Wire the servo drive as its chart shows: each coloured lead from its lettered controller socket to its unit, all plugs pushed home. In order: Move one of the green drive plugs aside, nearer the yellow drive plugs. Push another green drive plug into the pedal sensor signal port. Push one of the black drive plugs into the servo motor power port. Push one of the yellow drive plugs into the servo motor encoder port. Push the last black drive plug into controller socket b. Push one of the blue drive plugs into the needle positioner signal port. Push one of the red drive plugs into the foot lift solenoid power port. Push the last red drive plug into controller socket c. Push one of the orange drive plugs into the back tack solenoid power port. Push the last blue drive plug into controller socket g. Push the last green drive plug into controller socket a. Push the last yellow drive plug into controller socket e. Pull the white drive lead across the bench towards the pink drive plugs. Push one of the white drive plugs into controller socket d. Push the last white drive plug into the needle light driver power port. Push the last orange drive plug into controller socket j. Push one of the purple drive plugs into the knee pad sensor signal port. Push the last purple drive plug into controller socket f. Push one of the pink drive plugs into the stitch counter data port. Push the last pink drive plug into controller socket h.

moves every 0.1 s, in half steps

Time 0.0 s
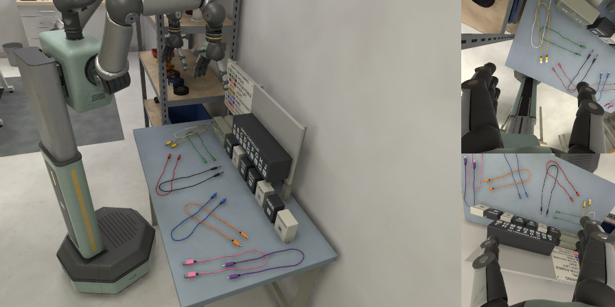C535 R493619536500600500429500570126t500425645i523574647m500574647r477574647e427552499 L443642635500600500571500429126t500576645i523426647m500426647r477426647e365559647

R496498499 L496498499
B499497498
B498491493
B496481486
B494472480
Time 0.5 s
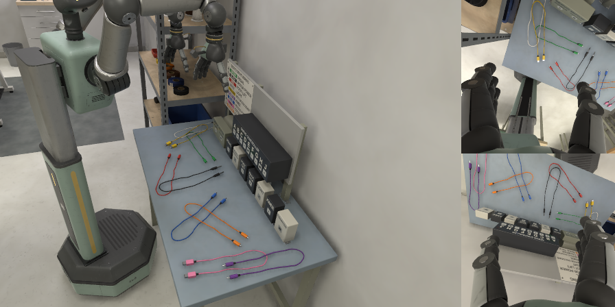C535 R494618529500600499431500573126t500425645i523574647m500574647r477574647e428552494 L447642629500600499569499427126t500576645i523426647m500426647r477426647e369559643

B492464474
B490457468
B488450463
B487447461
B486444459
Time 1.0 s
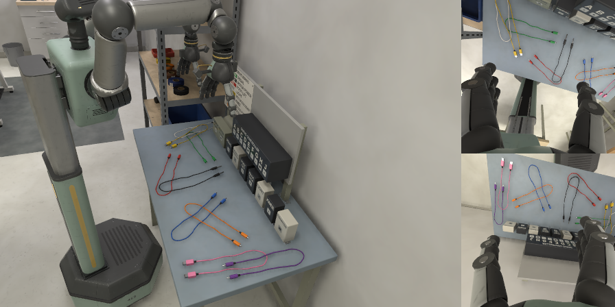C535 R501619484500600500441500581126t500425645i523574647m500574647r477574647e430552462 L469642590500600500558500419126t500576645i523426647m500426647r477426647e391558617

B486444458
B486444458
B486446460
B487450463
B489454466
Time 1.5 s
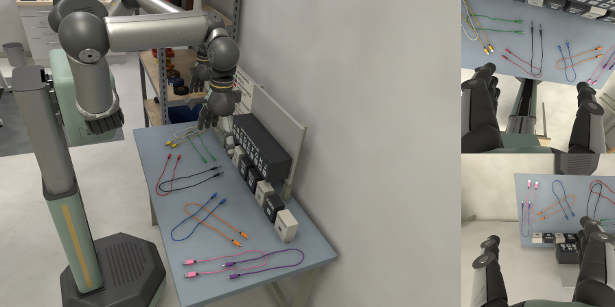C535 R501619434500600500454500589126t500425645i523574647m500574647r477574647e428552422 L485642543500600500545500411126t500576645i523426647m500426647r477426647e413558582

B491461471
B493468476
B495477483
B497486489
B499495496
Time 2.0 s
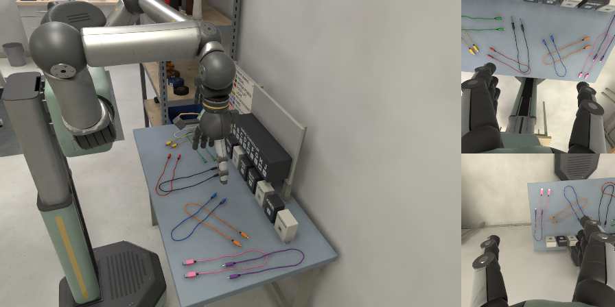C535 R499619411500600500461499592126t500425645i523574647m500574647r477574647e424552402 L491642521500600500539500408126t500576645i523426647m500426647r477426647e422558563

hold
hold
hold
hold
hold
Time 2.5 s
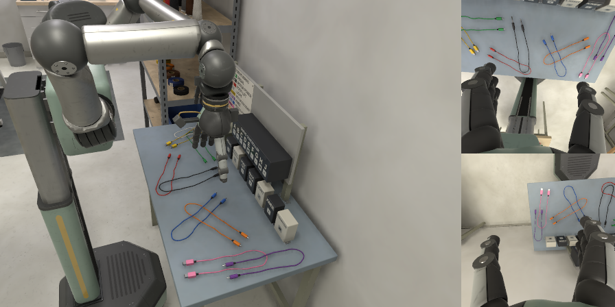C535 R499619412500600500461500592126t500425645i523574647m500574647r477574647e424552402 L490642522500600500539500408126t500576645i523426647m500426647r477426647e422559562

hold
hold
hold
R497498505 L495500504
R497510500e504512501 L497510500e503514495
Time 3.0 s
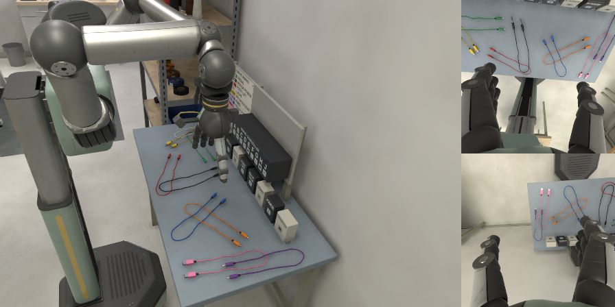C535 R499619412500600500461500592126t500425645i523574647m500574647r477574647e424552402 L490642523500600500539500408126t500576645i523426647m500426647r477426647e422559563

R497528498e504530501 L498526499e502530494
R497542498e506542499 L497542498e503544495
R497548500e505546496 L497548500e506548499
R497546505e503544495 L496548502e504546501
R495538504e503542500 L495540504e502542497
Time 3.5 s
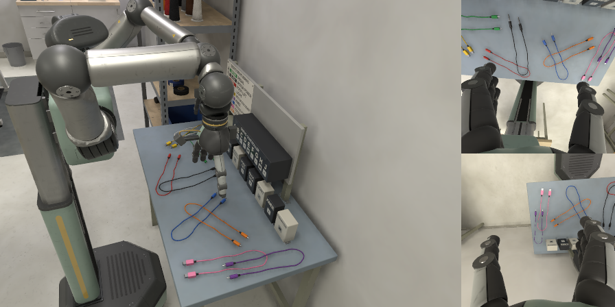C535 R499632412500600500461500592126t500425645i523574647m500574647r477574647e425562401 L490655522500600500539500408126t500576645i523426647m500426647r477426647e423569563

R496524502e503534510 L495526504e497538493
R496510502
hold
hold
hold
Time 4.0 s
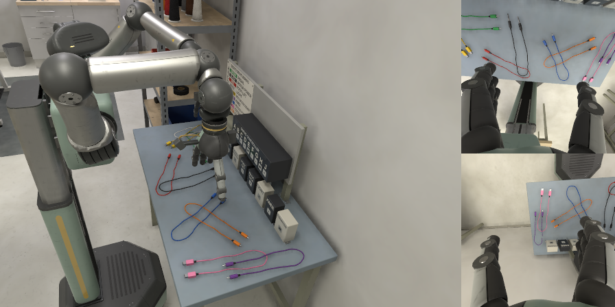C535 R499634412500600500461500592126t500425645i523574647m500574647r477574647e424567402 L490657522500600500539500408126t500576645i523426647m500426647r477426647e422573563

R497498500
hold
Ri500506498r500506498
Ri500516492r500516492
Ri500516491r500516491
Ri500523485r500523485
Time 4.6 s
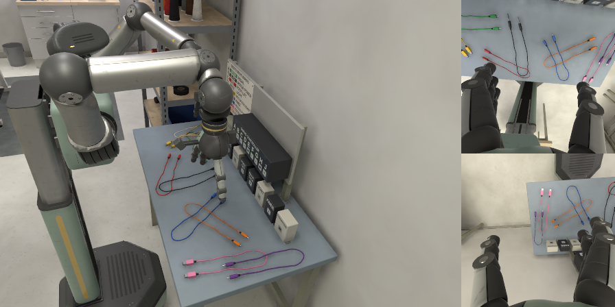C535 R499634412500600500461500592126t500425645i523588640m500574647r477588640e424567402 L490657522500600500539500408126t500576645i523426647m500426647r477426647e422573563

Ri500516489r500516489
Ri500512491r500512491
Ri500504496r500504496
hold
hold
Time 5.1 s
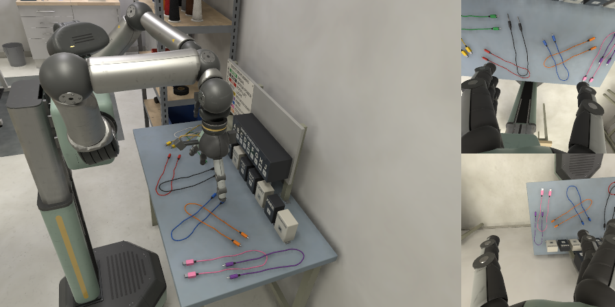C535 R499634412500600500461500592126t500424645i523602630m500574647r477602630e424567402 L490657522500600500539500408126t500576645i523426647m500426647r477426647e422573563

Li500495498r500495498
Li500485492r500485492
Li500483491r500483491
Li500477486r500477486
hold
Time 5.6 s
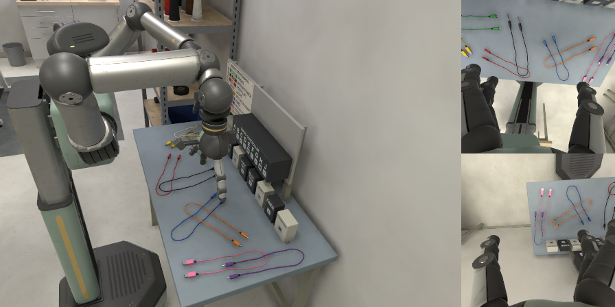C535 R499634412500600500461500592126t500424645i523602629m500574647r477602629e424567402 L490657522500600500539500408126t500576645i523405635m500426647r477405635e422573563

Li500489491r500489491
Li500495496r500495496
hold
R494504501t500502500m500498500 L495500504500498500500t500498500m500502500
R489522502502496497500t500505500m500495500e490510483 L487506515500492500500t500494500m500506500
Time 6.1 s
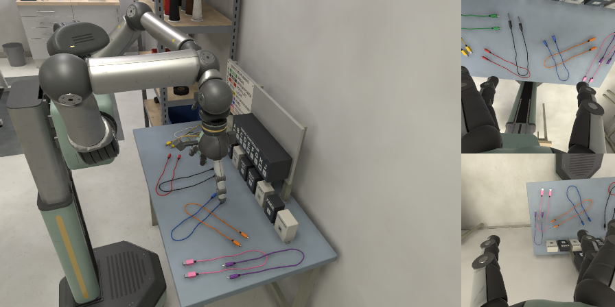C535 R499635412500600500460500592126t500426645i523602629m500572647r477602629e424567402 L490657523500600500540500408126t500575645i523397629m500427647r477397629e422573563

R482542504503492495500t500509500m500492500e477520466 L479512529499484502500t500491500m500509500
R475562507506488492500t500510500m500490500e472540443 L470516542499474504500t500490500m500510500
R473578507507484490500t500510500m500489500 L464520553499468504500t500490500m500510500
R471588506508482489500t500509500m500489500 L461524558498466506500t500491500m500510500
R471590509510482490500t500507499m500489499 L461528561497466505500t500493500m500511500
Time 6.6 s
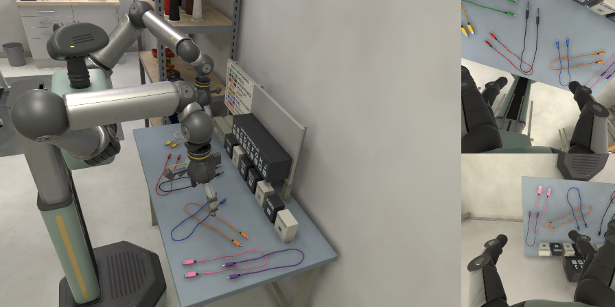C535 R493656414507599507448498585100t500439646i523603629m500557647r477603629e416580386 L482663536496600498563501423100t500561646i523397629m500443647r477397629e421575577

R471590509510482490500t500506499m500489499 L460528562497464505500t500494500m500511500
R471590509509482491500t500506500m500489500 L459526561498464506500t500494500m500511500
R469588509509484491500t500507500m500489496 L459524561498464506500t500493499m500511495
R470588508509484491500t500508500m500489492 L459526561498464503500t500492499m500511491
R470588508511482491500t500509500m500489487 L457526560498464503500t500492499m500511487
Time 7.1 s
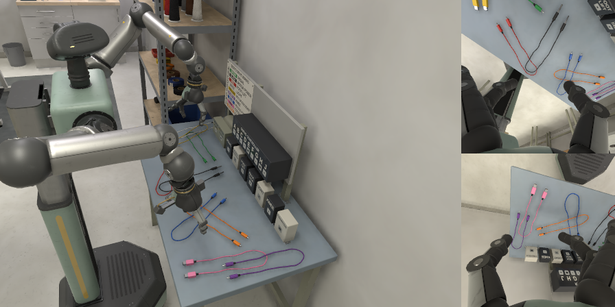C535 R486682416513597518434495575073t500448645i523603629m500539641r477603629e409598372 L471671552494600493586502449073t500552645i523397629m500461641r477397629e415581598

R470588508510482493500t500509498m500490488 L456526557497464505500t500492498m500510488
R471590506510482493500t500509495m500490492 L456526557495464504500t500491495m500510492e462524564
R471590506510482493500t500509491m500490496 L455528559495464504500t500491492m500510496e456524562
R469588505510482493500t500509489m500490499 L455526556496464502500t500490489m500510499
R471580506509484494500t500509487m500490499 L452526554496466502500t500490488m500510500
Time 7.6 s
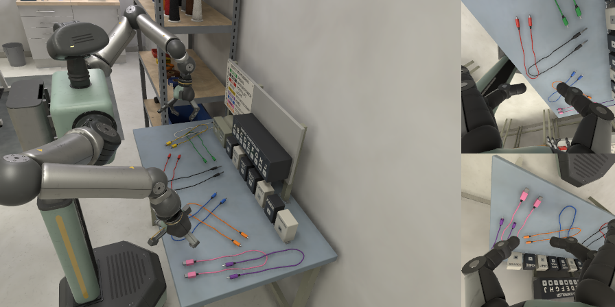C535 R479704418515594530423492563046t500461638i523603629m500525631r477603629e404607368 L461678566494599487597503478047t500539638i523397629m500475631r477397629e403588617

R477564505508488496500t500510491m500495500 L452526554496466502500t500490491m500505500
R483544503505492496500t500509495m500495500 L452526554496464502500t500492495m500505500
R490522500t500507499 L449528554493464503500t500493499
Rt500506501 L448528552494464501500t500494500
Rt500507501 L447526550496464499500t500493501e425538540
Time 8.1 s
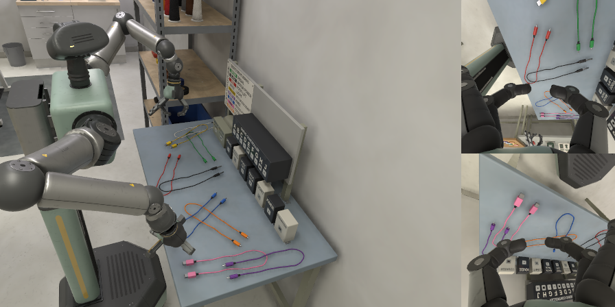C535 R476715419515592535419492557026t500474629i523603629m500517631r477603629e405609367 L446686582499598480599504515026t500526629i523397629m500482631r477397629e386599632

L445526549494464501500
Rt500505500 L446526548494464501500t500495500
Rt500504500 L446526548496464499500t500496500
Rt500501499i500499501m500497499r500499501 L445528546496464499500t500500499m500503499
Rt500503497i500497503m500493496r500497503 L443526545496464499500t500497497i500503502m500508496r500503502
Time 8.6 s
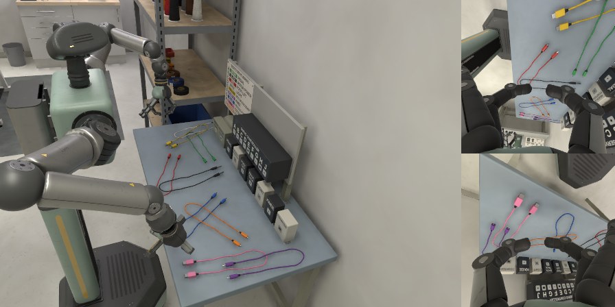C535 R476715419515592535419492558019t500479629i523602629m500516630r477602629e405609367 L432694595507597476588505548020t500521629i523397629m500484630r477397629e362615641

Rt500500499i500500501m500500499r500500501 L441526544496464499500t500498500i500501500m500499500r500501500
Rt500502500m500502501 L446524538497468498500t500498500i500499499m500498501r500499499
Rt500501501i500501499m500504502r500501499 L464516523498480499500i500498498r500498498
L482508512500490500500
Ri500502498r500502498 L492504504502494501500
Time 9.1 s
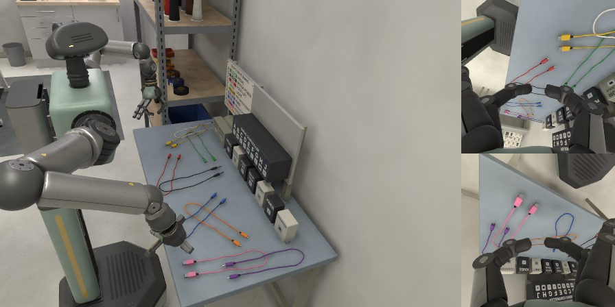C535 R475715419516592535419492558018t500481629i523600631m500517630r477600631e405609367 L422699602514596475576506565018t500519629i523398629m500483631r477398629e343632642

Ri500503497r500503497 L492502504499494502500
L491502506500496500500
L488502506500496500500
R497498500 L488504506500494500500
L489504505498494499500
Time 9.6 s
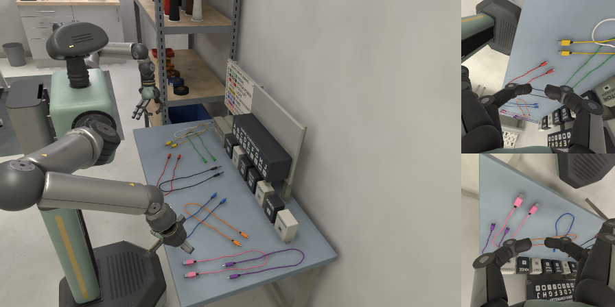C535 R476715419515592535419492558018t500481629i523600631m500517630r477600631e405609367 L420700604515596475572506569018t500519629i523398629m500483631r477398629e340635641

L490504503498496499500
L492502501498496499500
L492504501498496499500
L490504503500494500500e489510495
Re496506499 L488502506500494500500e485502494
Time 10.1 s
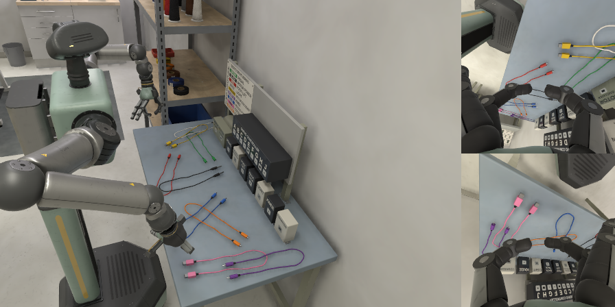C535 R476715419515592535419492558018t500481629i523600631m500517630r477600631e405609367 L418701605517595475569507572018t500519629i523398629m500483631r477398629e337639640

Re497508498 L474508516498486499500e457502484
L451518531497472498500e416508467
L430526546498460496500e383508443
L417532554498454496500e370496427
L419530548498456496500e383484426
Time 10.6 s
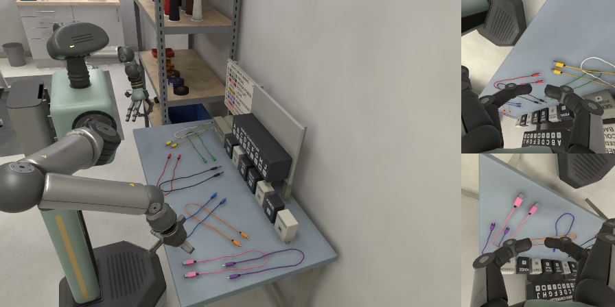C535 R475715419515592535419492557018t500481629i523600631m500517630r477600631e405610367 L405707614526594478547507588018t500519629i523398629m500483631r477398629e317641630

L433526538498462496500e411480429
L443526535498466496500e426484432
L446526535498468496500e433494435
L453522531498472496500
L464516523500478497500
